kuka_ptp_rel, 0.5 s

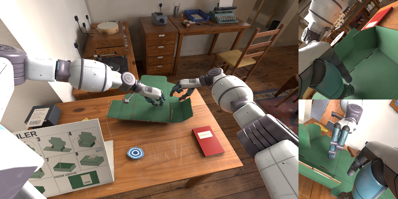R joints 86 0 -66 30 120 -81 -97, 780 161 814, -19 38 -90, -33 84 43, 27, tips 22 25 153, 22 91 155, 9 54 92. L joints 93 65 -102 101 -41 16 93, 671 238 808, 29 -22 -93, -33 89 -31, 0, tips 20 -45 153, 24 -71 155, 8 -55 93. Torso joints 479. Base. Head 29 48. Camera 181 36 1440, 58 32 -75, 48 -88 0

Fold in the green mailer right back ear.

R: PTP_REL {A1 -0.26, A2 0.03, A3 0.16, A4 1.18, A5 -0.29, A6 0.75, A7 0.85}
R: GRIP(18.5)
R: SET_thumb({thumb_x -0.9, thumb_y 1.7, thumb_z 0.7})
L: PTP_REL {A1 -0.10, A2 0.03, A3 0.17, A4 -0.08, A5 0.12, A6 0.13, A7 -0.14}
L: GRIP(12.1)
SET_base({forward 0.1, left -0.1, turn_left -0.05})
